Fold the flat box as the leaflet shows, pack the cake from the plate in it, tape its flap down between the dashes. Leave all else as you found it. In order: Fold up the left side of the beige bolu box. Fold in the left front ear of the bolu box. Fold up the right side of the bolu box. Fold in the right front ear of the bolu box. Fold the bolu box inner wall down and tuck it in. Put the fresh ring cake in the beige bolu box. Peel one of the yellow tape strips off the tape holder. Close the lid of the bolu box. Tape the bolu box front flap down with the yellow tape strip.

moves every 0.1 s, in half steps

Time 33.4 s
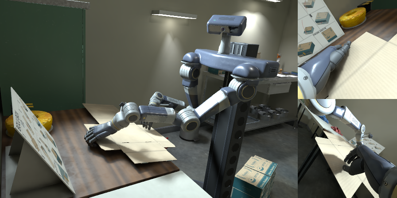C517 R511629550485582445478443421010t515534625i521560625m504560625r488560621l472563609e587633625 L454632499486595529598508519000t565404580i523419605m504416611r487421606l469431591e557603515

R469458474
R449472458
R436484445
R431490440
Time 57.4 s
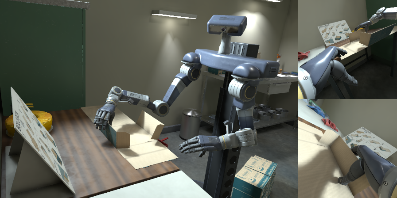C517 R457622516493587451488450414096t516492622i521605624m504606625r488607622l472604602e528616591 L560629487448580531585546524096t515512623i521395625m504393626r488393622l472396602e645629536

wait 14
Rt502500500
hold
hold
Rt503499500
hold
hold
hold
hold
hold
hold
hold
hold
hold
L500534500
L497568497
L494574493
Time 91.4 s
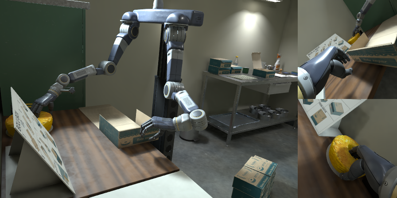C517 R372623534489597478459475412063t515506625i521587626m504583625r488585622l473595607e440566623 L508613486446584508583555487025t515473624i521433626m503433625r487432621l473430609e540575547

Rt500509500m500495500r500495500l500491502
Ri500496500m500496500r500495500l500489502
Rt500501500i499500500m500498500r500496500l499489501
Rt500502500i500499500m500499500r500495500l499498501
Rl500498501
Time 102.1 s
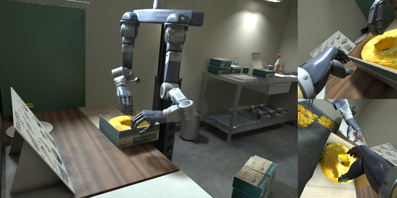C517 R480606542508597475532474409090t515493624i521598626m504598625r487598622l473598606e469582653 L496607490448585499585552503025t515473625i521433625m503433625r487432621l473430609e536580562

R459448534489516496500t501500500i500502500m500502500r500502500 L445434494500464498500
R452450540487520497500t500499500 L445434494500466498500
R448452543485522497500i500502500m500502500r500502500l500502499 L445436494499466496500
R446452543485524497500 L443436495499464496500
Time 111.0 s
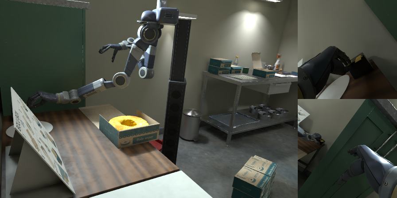C517 R427558699453582466433442452096t515488623i521605625m504606626r487607622l472603603e504581690 L346614556431562461553579530003t515462625i521444626m504443626r487444622l473442609e468574581

Lt500495500m500500499r500505500l500506500
Lt500499499i500503499m500502499r500507500l500506500
Lt500495498i499504498m500502499
Lt500494498i499505498
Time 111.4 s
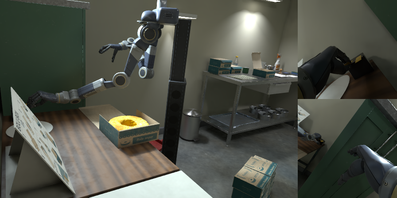C517 R427558700453582466433442452096t515488623i521605625m504606626r487607622l472603603e504581690 L346614556431561461553579530000t515459624i521446626m504445625r487451622l473448610e468574581

Lm500503499l500502500
Lt501495498i500505498
Lt501494498i500506498
Lt501493497m500504498
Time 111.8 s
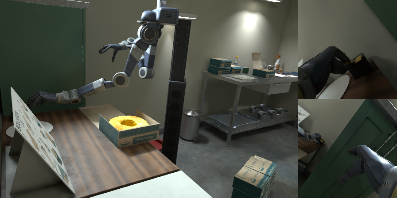C517 R427558700453582466433442452096t515488623i521605625m504606626r487607622l472603603e504581690 L346614556431561461553579530000t515458624i521446626m504445625r487451622l473450610e468574581

Lt501492497i499507497
Lt501491496
Lt501490496i499508497m501505498
L502500500i500508497
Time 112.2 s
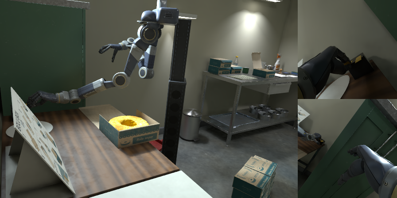C517 R427558700453582466433442452096t515488623i521605625m504606626r487607622l472603603e504581690 L346614556431561461553579530000t515457623i520446625m504445625r487451622l473450610e468574581

L500490498t501490496
L495478497
L493470495
L493468495
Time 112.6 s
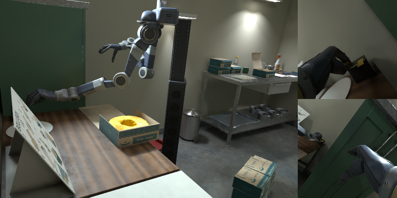C517 R427558699453582466433443452096t515488623i521605625m504606626r487607622l472603603e504581690 L345610556432562461554579530000t515457623i521447625m505446625r487451622l473450610e469574581

L495464497502500498500
L498458498503500495500
L500450500503500495500
L503446503503502493500
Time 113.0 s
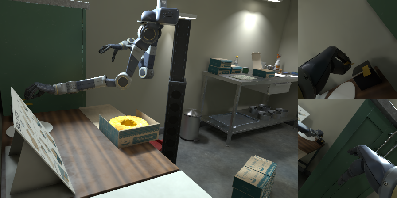C517 R427558699453582466433442452096t515488623i521605625m504606626r487607622l472603603e504581690 L344601555434565462556576532000t515457623i521447625m505446625r487451622l473450610e471575583

L505436513503506493500
L511428520503510495500
L517420529502514498500
L521414536500518498500
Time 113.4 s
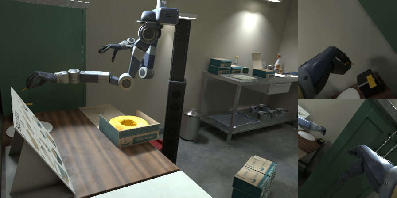C517 R427558700453582466433443452096t515488623i521605625m504606626r487607622l472603603e504581690 L346585561433568469561574528000t515457623i521447625m505446625r487451622l473450610e475577587

L520412541500520498500
L519412539500518498500
L520412541500520498500
L520414543502520498500
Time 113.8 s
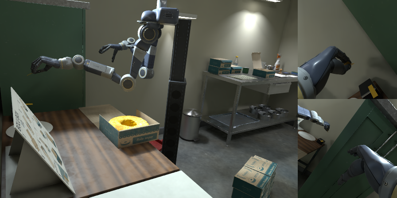C517 R427558699453582466433442452096t515488623i521605625m504606626r487607622l472603603e504581690 L350566570430568479566573519000t515457623i521447625m505446625r487451622l473450610e477578585

L520414543502520498500
L520418541500518498500
L514450526500512498500
L506482509
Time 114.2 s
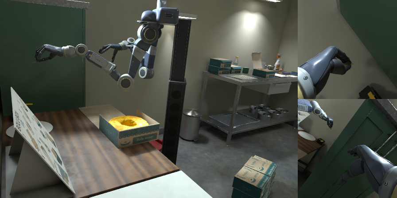C517 R427558700453582466433442452096t515488623i521605625m504606626r487607622l472603603e504581690 L354552577429570486568572512000t515457623i521447625m505446625r487451622l473450610e475577581

hold
hold
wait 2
L502500498
L501500496
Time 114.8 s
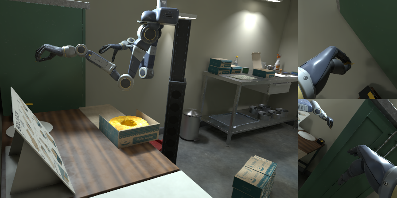C517 R427558700453582466433442452096t515488623i521605625m504606626r487607622l472603603e504581690 L353553576429570487568572512000t515457623i521447625m505446625r487451622l473450610e474577581

hold
hold
hold
B498502503
B492506511
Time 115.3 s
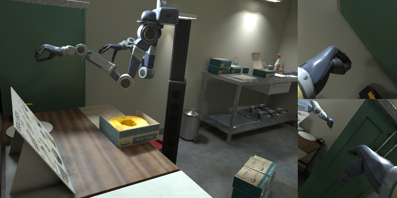C517 R426558699453582466434442452096t515488623i521605625m504606626r487607622l472603603e504581690 L353553575429570486568572512000t515457623i521447625m505446625r487451622l473450610e475577580

B483513522
B474520534
B466525545
B459530554
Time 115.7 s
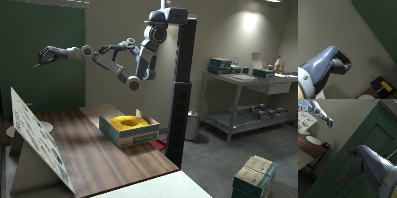C517 R431558681457582462438442446096t515488623i521605625m504606626r487607622l472603603e509581679 L370553551431570479567572519000t515457623i521447625m505446625r487451622l473450610e490577567

B453534561
B449536566
B446537569
B446537570
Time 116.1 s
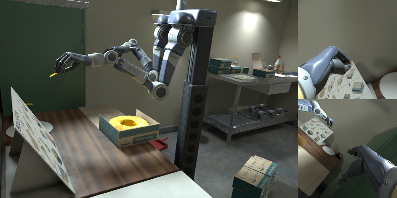C517 R445558644465582454450443435096t515488623i521605625m504606626r487607622l472603603e522581658 L411553504436570467562572532000t515457623i521447625m505446625r487451622l473450610e525577545

B447537569
B449535566
B453533561
B459529554
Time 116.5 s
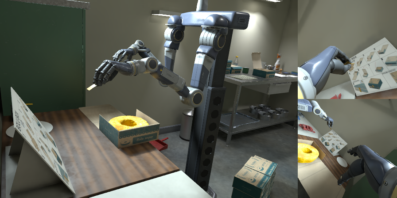C517 R467557610475582448464443426096t515488623i521605625m504606626r487607622l472603603e539581639 L462553467444570455554572544000t515457623i521447625m505446625r487451622l473450610e565577529

B466525545
B474519534
Lt502491497m500505498 B483513523
B492506511
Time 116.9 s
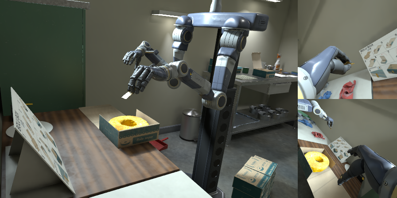C517 R482557594481582446473443423096t515488623i521605625m504606626r487607622l472603603e550581631 L492552451449569449549572549000t515457623i521447625m504446625r487451622l473450610e588577524

hold
hold
hold
L506498501
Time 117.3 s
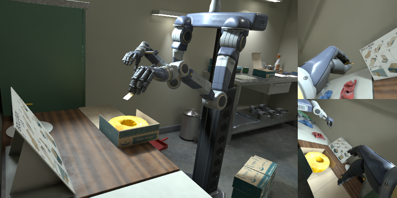C517 R481558594481582446472443423096t515488623i521605625m504606626r487607622l472603603e550581630 L491553451450570449549572549000t516458623i521447625m504447625r487451622l473450610e589577524

hold
hold
hold
hold
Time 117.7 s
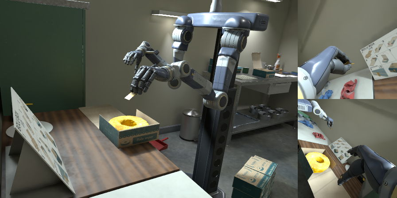C517 R482557594481582446473442423096t515488623i521605625m504606626r487607622l472603603e551581631 L493553451450570449549572549000t516458623i521447625m504447625r487451622l473450610e589577524

hold
hold
R502502502 L504502501
R504512501e500512500 L504510501e500512500
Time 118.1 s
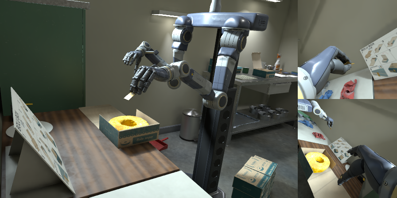C517 R482558594481582446473442423096t515488623i521605625m504606626r487607622l472603603e551581631 L493553451450570449549572549000t516458623i521447625m504447625r487451622l473450610e589577524

R502524502e498526498 L502524502e498526498
R502534502e495538497 L500534502e498536498
R500544502e500542500 L500542500e500540500
R502552502e510544506 L502552500e503544503
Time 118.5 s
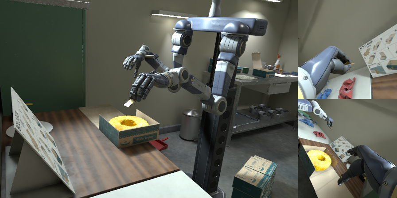C517 R482565594481582446473443423096t515488623i521605625m504606626r487607622l472603603e551589631 L493560451450570449549572549000t516458623i521447625m504447625r487451622l473450610e589584524

R502550502e508542506 L502550502e503544503
R502542502e502542502 L503542503e500542500
R502540502e498540498 L502538502e498540498
R502538502e495540497 L502536500e498540498
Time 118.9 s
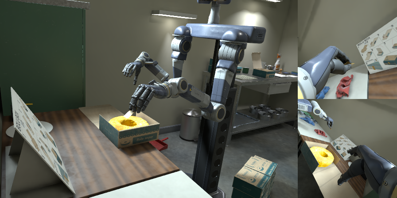C517 R482576594481582446473442423096t515488623i521605625m504606626r487607622l472603603e553598632 L493571451450570449549572549000t516458623i521447625m504447625r487451622l473450610e590593525

R500538500e495540497 L500538502e498540498
R500540502e498540498 L500540502e500540498
R502538502e498540498 L502538502e500540498
R502538502e498540498 L502536502e498540498
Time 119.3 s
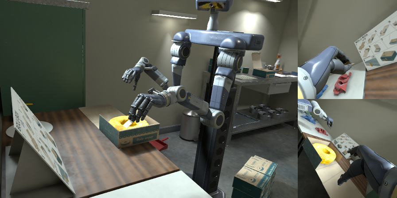C517 R482585594481582446473442423096t515488623i521605625m504606626r487607622l472603603e552607632 L493580451450570449549572549000t516458623i521447625m504447625r487451622l473450610e590602525

R502538502e498540498 L502536502e498540498
R500538502e498540498 L502538502e498540498
R502540502e498540498 L502538500e500540498
R502540500e498542498 L502540502e498540498
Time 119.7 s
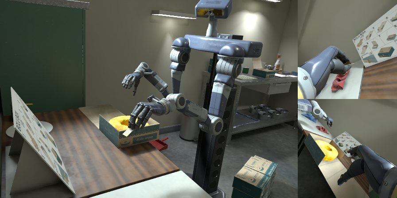C517 R482593594481582446473442423096t515488623i521605625m504606626r487607622l472603603e552616631 L493588451450570449549572549000t516458623i521447625m504447625r487451622l473450610e590611525

R502540500e498542500 L500540502e498542498
R500540502e498542498 L500540502e498542498
R502536502e493540495 L502534502e497540497
R502524502e488536491 L502524502e497536495
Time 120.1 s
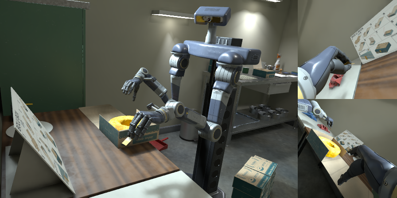C517 R482602594481582446473442423096t515488623i521605625m504606626r487607622l472603603e552625631 L493597451450570449549572549000t516458623i521447625m504447625r487451622l473450610e589620525

R502512502e490522492 L502512500e497520495
Re496506499
hold
hold
